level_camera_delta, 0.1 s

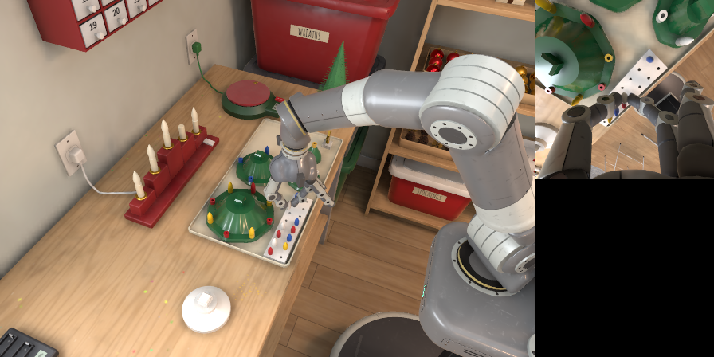R 81 806 702, 0 100 0, 96 0 26, 7, tips 0 -16 175, 30 104 173, 0 14 178, -30 106 172. Camera 896, 2 72 70, 100 -3 0

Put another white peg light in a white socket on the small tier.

R514471528500522500493t500507497i500505496m500490496r500503498
